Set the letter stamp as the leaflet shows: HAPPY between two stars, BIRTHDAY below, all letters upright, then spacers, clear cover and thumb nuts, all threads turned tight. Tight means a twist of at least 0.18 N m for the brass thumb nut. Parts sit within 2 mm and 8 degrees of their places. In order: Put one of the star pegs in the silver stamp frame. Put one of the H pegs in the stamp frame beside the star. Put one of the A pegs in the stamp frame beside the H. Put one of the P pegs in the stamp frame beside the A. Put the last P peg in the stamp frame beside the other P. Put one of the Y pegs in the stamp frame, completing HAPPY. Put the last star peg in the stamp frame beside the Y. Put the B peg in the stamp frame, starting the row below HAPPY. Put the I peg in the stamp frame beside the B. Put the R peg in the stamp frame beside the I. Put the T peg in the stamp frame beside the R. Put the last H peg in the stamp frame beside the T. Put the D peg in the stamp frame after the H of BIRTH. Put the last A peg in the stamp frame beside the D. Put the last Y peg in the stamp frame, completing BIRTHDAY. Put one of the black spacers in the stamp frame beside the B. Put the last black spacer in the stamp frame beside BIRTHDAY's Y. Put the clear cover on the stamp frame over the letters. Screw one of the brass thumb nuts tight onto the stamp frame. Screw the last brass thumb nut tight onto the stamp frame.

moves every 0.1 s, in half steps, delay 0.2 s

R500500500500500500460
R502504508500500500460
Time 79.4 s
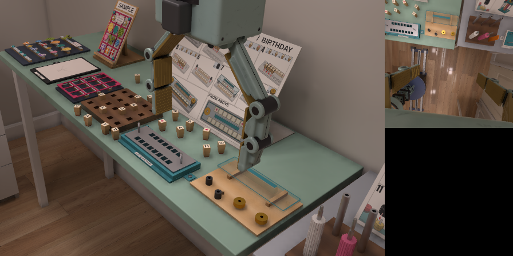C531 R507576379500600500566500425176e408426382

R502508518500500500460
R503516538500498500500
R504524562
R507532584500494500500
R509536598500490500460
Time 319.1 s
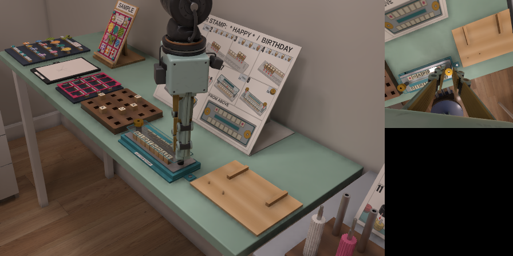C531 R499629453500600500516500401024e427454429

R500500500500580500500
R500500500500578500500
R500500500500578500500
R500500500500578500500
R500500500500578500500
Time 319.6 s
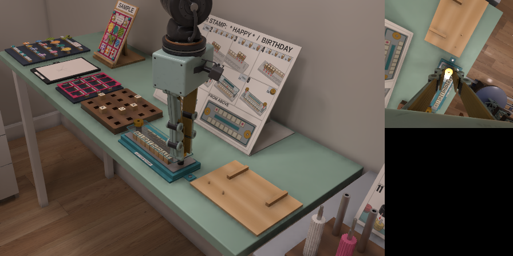C531 R499630453500600500449500414024e427454429

R500500500500578500500
R500500500500580500500
R500500500500580500500
R500500500500578500500
R500500500500578500500
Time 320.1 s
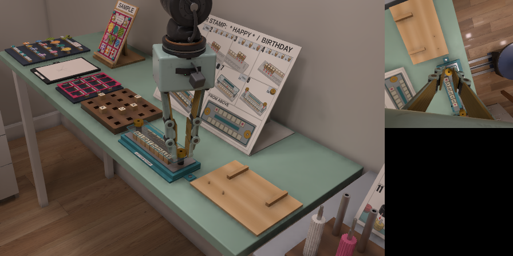C531 R499630453500600500402500481024e427454429

R500500500500578500500
R500500500500578500500
R500500500500578500500
R500500500500578500500
R500500500500570500500
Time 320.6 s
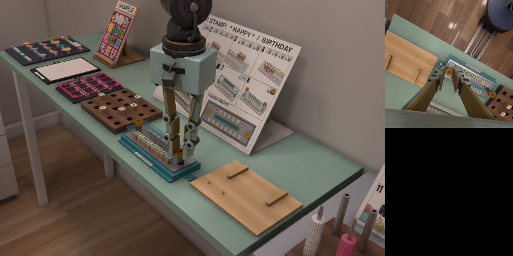C531 R499630453500600500416500554024e427454429

R500500500500542500500
hold
hold
R500500500500500500510
R500500500500500500506
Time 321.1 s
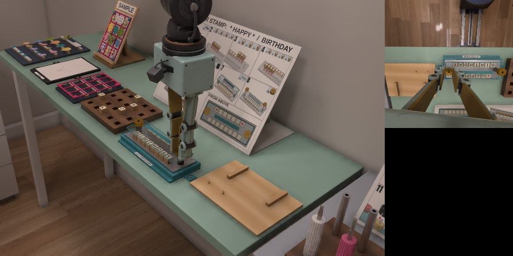C531 R499630453500600500445500584024e427454429

hold
hold
hold
R500500500500478500500
R500500500500444500500
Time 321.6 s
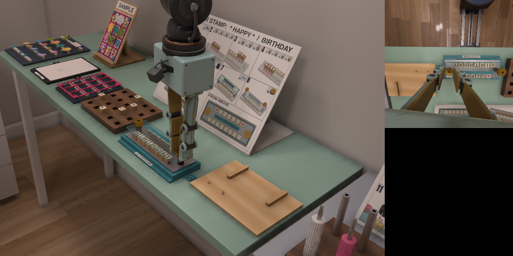C531 R499630453500600500445500584030e427454429

R500500500500424500500
R500500500500420500500
R500500500500422500500
R500500498500422500500
R500500498500420500500
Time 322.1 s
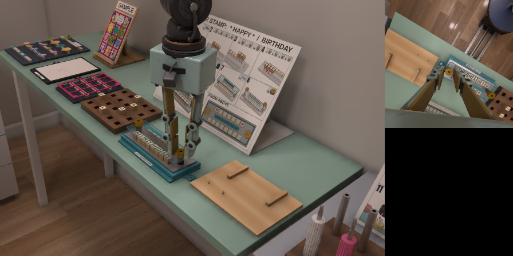C531 R499630453500600500408500538030e427454429

R500500500500420500500
R500500500500422500500
R500500500500422500500
R500500500500420500500
R500500500500420500500
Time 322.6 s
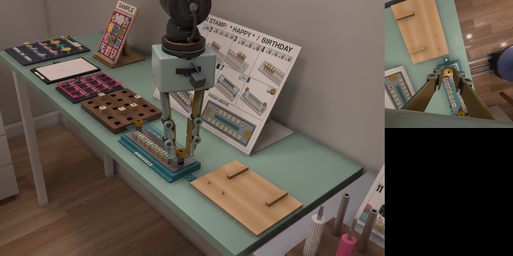C531 R499630452500600500407500463030e427454428

R500500500500422500500
R502500500500422500500
R500500500500420500500
R500500500500420500500
R500498500500422500500
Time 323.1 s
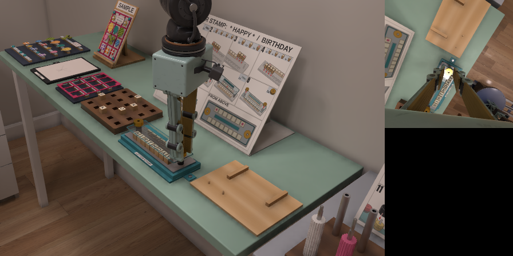C531 R499630452500600500459500409030e427454428

R500500500498422500500
R500500500498420500500
R500500502500420500500
R500500500500422500500
R500500500500422500500
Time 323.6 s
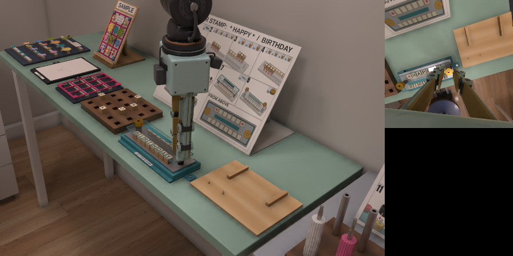C531 R499630453500600500535500406030e427454429

R500500500500420500500
R500500500500420500500
R500500500500422500500
R500500500500436500500
R500500500500468500500
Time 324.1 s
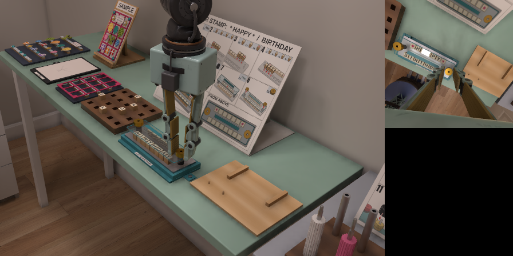C531 R499630453500600500590500457030e427454429

hold
hold
R500500500500502500487
hold
hold
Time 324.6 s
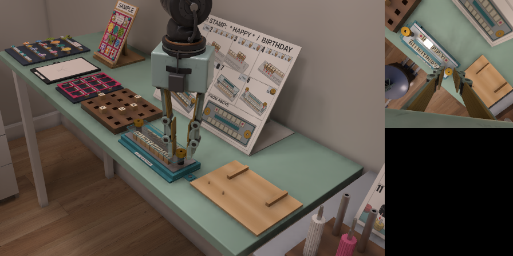C531 R499630453500600500598500478030e427454429

hold
hold
hold
R500500500500504500500
R500500500500530500490
R500500500500562500500
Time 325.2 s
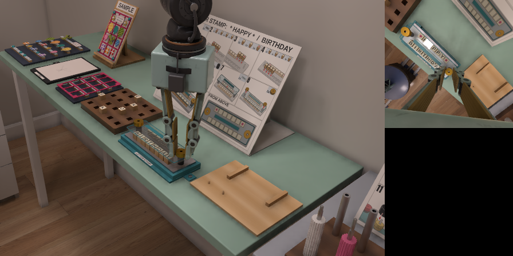C531 R499630453500600500597500477024e427454429

R500500500500576500500
R500500500500578500500
R500500500500578500500
R500500500500578500500
R500500500500578500500
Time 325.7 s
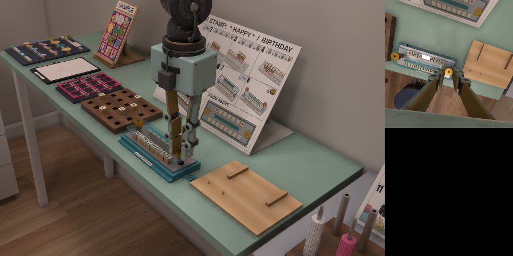C531 R499630453500600500571500430024e427454429

R500500500500578500500
R500500500500578500500
R500500500500578500500
R500500500500578500500
R500500500500578500500
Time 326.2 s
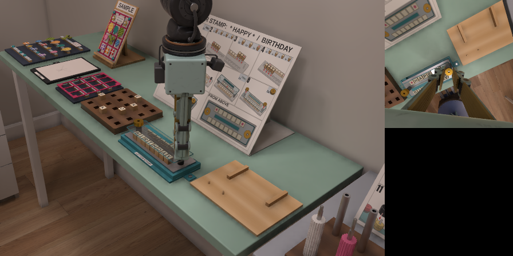C531 R499630453500600500503500400024e427454429

R500500498500578500500
R500500498500578500500
R500500500500578500500
R500500500500578500500
R500500500500570500500
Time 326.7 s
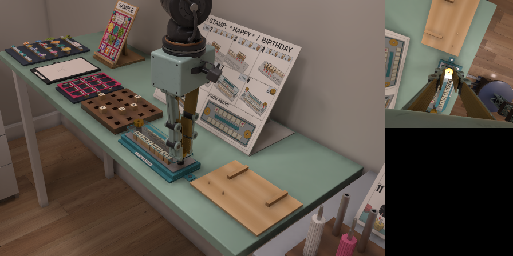C531 R499630453500600500439500421024e427454429

R500500498500542500500
R500498498500514500500
hold
R500498500
R500498500500506500500
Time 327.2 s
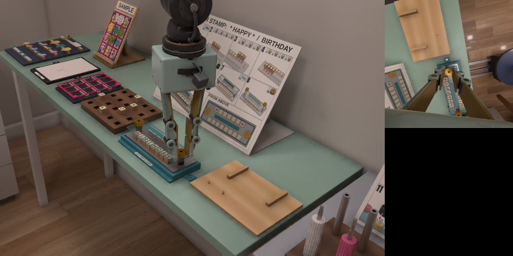C531 R499630452500600500406500465024e427454428

R500498500500532500500
R500498500500550500500
R500500500500534500500
R500500500500510500500
hold
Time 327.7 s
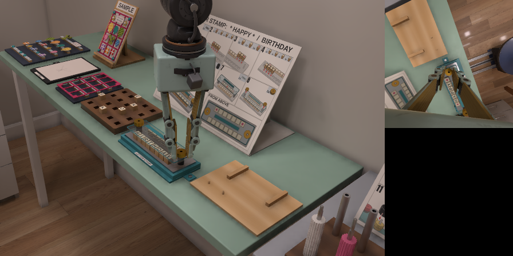C531 R499630452500600500402500481023e427454428

hold
R500500500500530500500
R500500500500560500500
R500500500500568500500
R500500500500570500500
